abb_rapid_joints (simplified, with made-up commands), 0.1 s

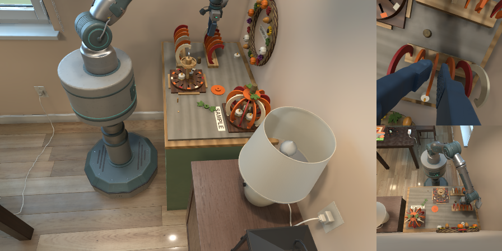R joints -28 47 77 1 58 27, 602 310 1000, -4 0 -100, -1 100 0, 14. Torso joints 256. Base. Camera 321 -988 1755, 10 63 -77, 99 -8 6
MoveAbsJ [-28.1,47.0,77.2,1.2,57.8,27.0], v10, fine, tool0;
g_MoveTo 14.4;
Set_torso [255.7];
Set_base [0.0,0.0,0.0];

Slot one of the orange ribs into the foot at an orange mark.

MoveAbsJ [-27.9,47.4,77.0,1.2,57.7,26.8], v20, fine, tool0;
Set_base [0.1,-0.1,0.0];
